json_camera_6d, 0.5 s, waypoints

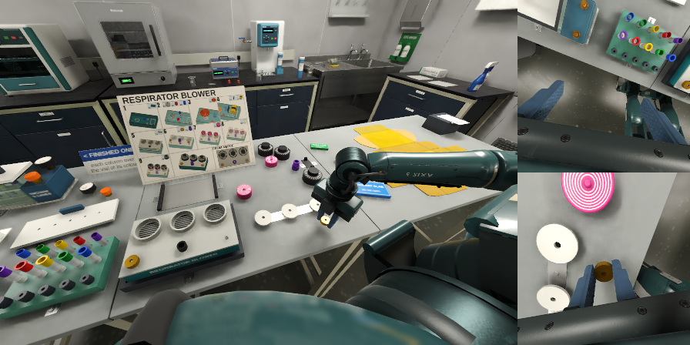R 198 139 510, 0 75 66, 66 50 -57, 25. L -531 131 170, 0 75 66, 90 -29 32, 110. Base. Head -26 41. Camera 476, 0 -75 -66
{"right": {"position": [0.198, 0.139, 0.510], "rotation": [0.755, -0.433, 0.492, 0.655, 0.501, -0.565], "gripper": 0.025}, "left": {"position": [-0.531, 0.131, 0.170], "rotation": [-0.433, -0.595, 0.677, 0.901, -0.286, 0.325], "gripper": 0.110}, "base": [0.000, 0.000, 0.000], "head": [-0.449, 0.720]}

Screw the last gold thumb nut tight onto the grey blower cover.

{"right": {"position": [0.094, 0.125, 0.464], "rotation": [0.230, -0.646, 0.728, 0.973, 0.156, -0.169], "gripper": 0.015}, "left": {"position": [-0.531, 0.131, 0.170], "rotation": [-0.433, -0.595, 0.677, 0.901, -0.286, 0.325], "gripper": 0.110}, "base": [0.000, 0.000, 0.000], "head": [-0.448, 0.720]}
